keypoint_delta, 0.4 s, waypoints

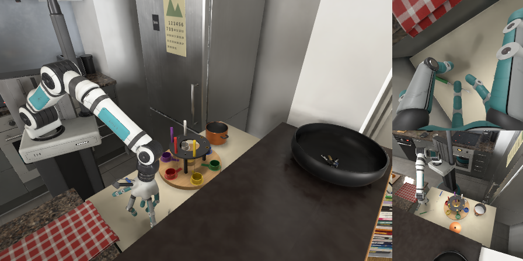R -208 696 510, -22 96 -18, 58 27 77, 36, tips 0 -27 147, 113 -37 129, 15 21 147, -15 21 147, -113 -37 129. Base. Camera 809, 0 55 83, 100 0 0

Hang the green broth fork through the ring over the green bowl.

R525528450500515559538500513i500500500m500500500r500500500l500500500 B500500500
